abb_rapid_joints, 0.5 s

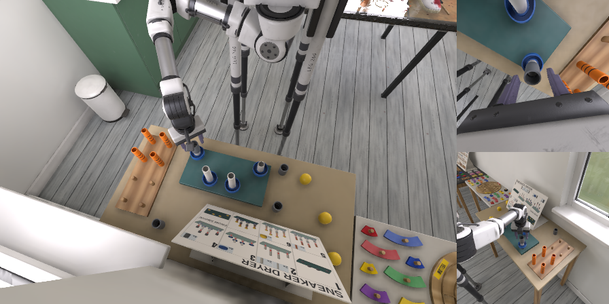R joints 102 107 -100 129 -83 72 -16, 528 -240 135, 0 -1 -100, 64 -77 0, 56. Torso joints 670. Base. Camera 853 -4 815, -41 -13 -90, -19 98 -6
MoveAbsJ [102.1,107.0,-100.4,128.9,-83.1,71.6,-15.9], vmax, fine, tool0;
g_MoveTo 55.6;
Set_torso [669.6];
Set_base [0.0,0.0,0.0];

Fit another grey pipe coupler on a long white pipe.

MoveAbsJ [97.3,103.6,-95.3,115.3,-76.6,69.5,-18.4], vmax, fine, tool0;
